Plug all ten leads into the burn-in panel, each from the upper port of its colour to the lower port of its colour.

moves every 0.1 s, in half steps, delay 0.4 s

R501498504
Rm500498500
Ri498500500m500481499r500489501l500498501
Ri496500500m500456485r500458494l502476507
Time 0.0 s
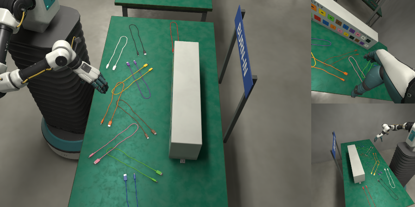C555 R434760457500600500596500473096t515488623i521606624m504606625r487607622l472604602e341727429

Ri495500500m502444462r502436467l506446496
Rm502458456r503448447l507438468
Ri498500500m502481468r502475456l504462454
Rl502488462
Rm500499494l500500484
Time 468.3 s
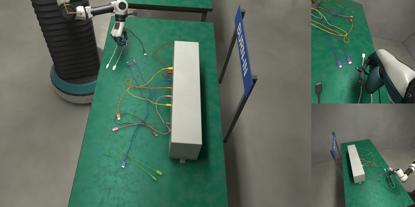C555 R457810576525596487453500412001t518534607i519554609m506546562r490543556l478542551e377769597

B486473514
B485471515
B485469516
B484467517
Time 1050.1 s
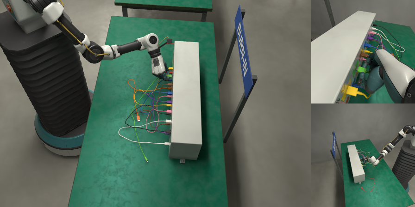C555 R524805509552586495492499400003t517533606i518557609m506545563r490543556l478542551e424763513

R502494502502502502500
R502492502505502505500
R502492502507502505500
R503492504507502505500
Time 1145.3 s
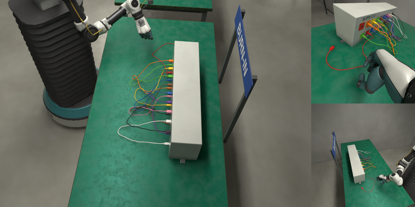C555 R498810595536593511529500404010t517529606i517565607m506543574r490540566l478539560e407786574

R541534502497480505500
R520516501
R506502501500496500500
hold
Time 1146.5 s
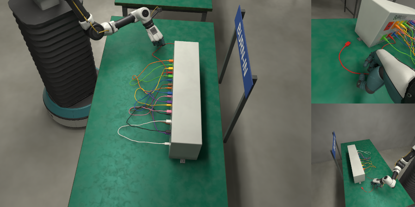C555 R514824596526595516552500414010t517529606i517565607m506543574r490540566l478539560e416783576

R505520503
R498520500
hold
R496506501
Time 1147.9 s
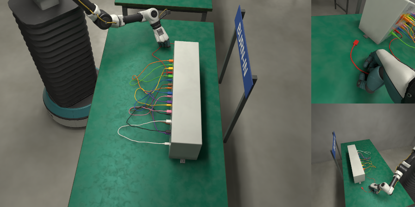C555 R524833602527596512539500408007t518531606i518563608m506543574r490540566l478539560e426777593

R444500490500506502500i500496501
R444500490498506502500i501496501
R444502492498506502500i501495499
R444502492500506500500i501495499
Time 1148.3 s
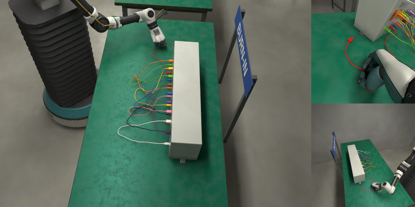C555 R518833601528595511536500407001t518534606i519557607m506543574r490540566l478539560e420781589

R446500492500506500500t500504499i501496498r500500499
R446500490t501516493i503488491m500500497r500500497l501501498
R446500490500506500500t502525485i504481482
R446498490500506500500t503527482i505478479m500500497r500500497l501501497
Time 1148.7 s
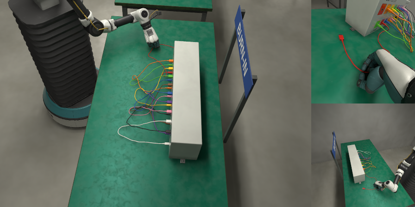C555 R507833599528596509532500405002t518531606i520551608m506543574r490540566l478539560e412785585

R446498492500506502500t503527482m500500497r500500497
R446498492498506502500t503527481m500500497r500500497l501500498
R446500492498506500500t503527480i506477478m500500497r500500497l500500498
R446500492500506500500t504527479i506477477m500500497r500500497l500500498
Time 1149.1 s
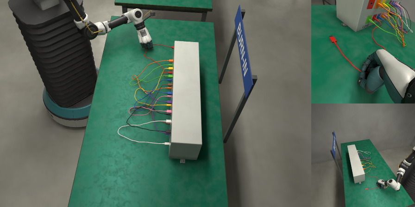C555 R497833597529595508528500404000t519535605i520548606m506543572r490540564l479540558e404787581

R444500492500506500500m500500497l500500498
R446500492500506502500t504527479m500500497r500501497l500501498
R452500493500506502500m500500497l500501498
R463500495l500501498
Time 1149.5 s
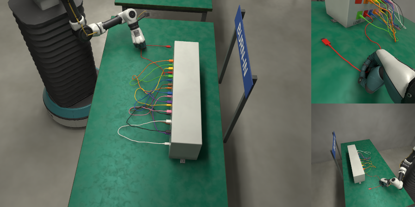C555 R487833595529595507524500403000t518537606i520548607m507544569r490540561l479540556e396789578

R479500497m500501498r500501499l500501498
hold
Rm500501499r500501499
Rr500501499
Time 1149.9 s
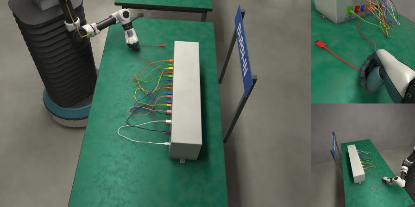C555 R477833594529595506520500402000t518537606i520548607m507544565r490541558l478541553e388790576

Rt504527480i506477477
Rt502520486i504485485m500500502r500500501l500499501
Rt500503496i500504497m500500504r500499506l500499502
Rt499491499i498519500m500497508l501498507
Rt499487502i497521501m500499509r500499504l501499505
Rt499486504i497519502r500500502
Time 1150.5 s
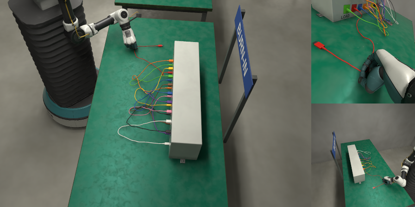C555 R475833593529596506520500402000t518537606i520548607m507545563r490542556l478542551e386790575

Rt499491503m500501504r500500502l500500502
Rt499494500
R500496502t499495500i500499500r500500502l500500502
R503474504t500503499i501496499m500500499r500499502l501499501
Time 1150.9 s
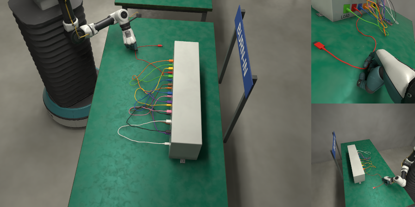C555 R475833593529596506520500402011t518529606i518566607m507543572r490541562l479540557e386790575

R513450504498502498500t501513496i502489496m500500497r500500499l501500499
R550452507498508498500t502523491i503482491r500500497l501500497
R586470509500514500500t500498501i500501502m500500501r500500501l500500501
R609484514500516500500
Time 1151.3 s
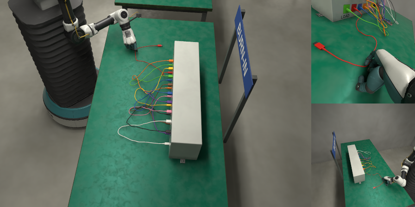C555 R475832593528596506520500402021t517522606i517572607m507544574r490541564l478540559e386790575

R609488514500516500500r500500502l500500502
R591490511500514500500i499504501r500500501l500500501
R564490507500510500500
R531492504
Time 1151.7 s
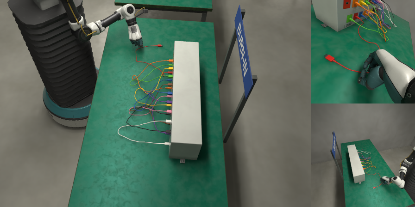C555 R484825594529595504515500401000t518539601i519558602m507543572r490540563l479539557e397789578

hold
hold
hold
hold
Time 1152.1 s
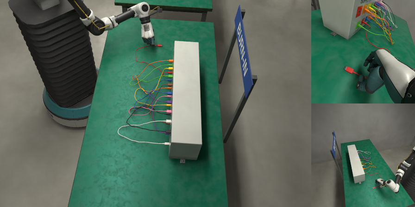C555 R504824596529596501505500400016t517525606i517569608m507544574r490540566l479539560e415784587

R516512502500502500500
R533528503
R535534503500502498500
R525532502500502498500
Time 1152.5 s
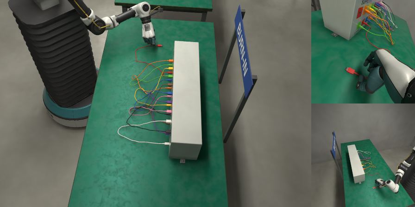C555 R504824596529596501505500400016t517525607i517569608m507544574r490540566l479539560e416783587

R510528502
R502524500
R498512500
R496506499
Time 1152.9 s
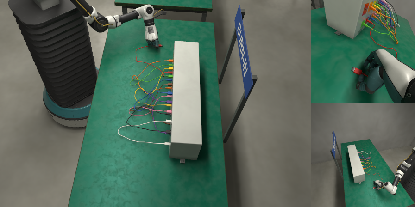C555 R509829596529596501504500400016t517525606i517569608m507544574r490540566l479539560e420781590

hold
hold
Rt500504501i500496501
hold
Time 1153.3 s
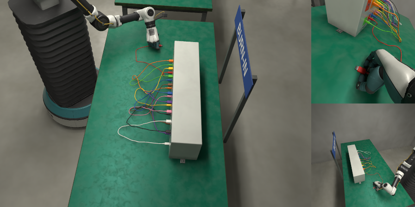C555 R511833597530595501503500400016t517526606i517569607m507544574r490540566l479539560e421780592

Ri500495501
Rt500503500i501495500
Rt500503500i501495500
Rt499498500i500495500
Ri500495500
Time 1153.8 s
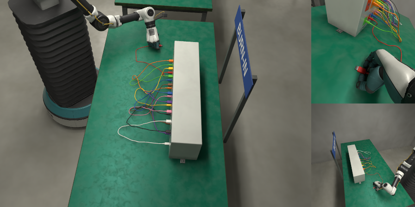C555 R511833597530595501503500400012t518527606i517566608m507544574r490540566l479539560e421780592

Ri500496501
Ri500496501
Ri500496501
Ri500495500
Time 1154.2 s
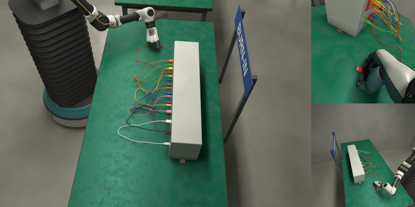C555 R511833596530595501503500400008t518529606i518561607m507544574r490540566l479539560e421780592

Ri501495500
Rt500507499i501494497m500500499r500500499l500500499
Rt501515495i503489492m500500497r500500497l500500497
Rt502521491i504484487l501500497
